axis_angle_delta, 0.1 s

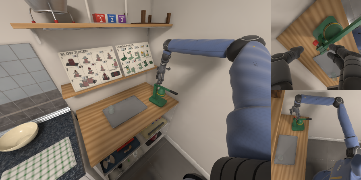R 887 -519 1108, 12 10 -99, -95 31 -8, 79, tips 0 -51 176, 15 51 178, -15 50 178. Base. Camera 142 -36 1590, 78 -24 -58, -30 -96 0

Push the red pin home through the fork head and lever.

position: -0.1 0.8 -0.1; rotation: 0.06 0.08 -0.99 16.6; gripper: 7.9; thumb: 0.0 0.0 0.0; index: 0.0 -0.1 0.0; middle: 0.0 0.0 0.0
base: 0.0 0.0 0.0
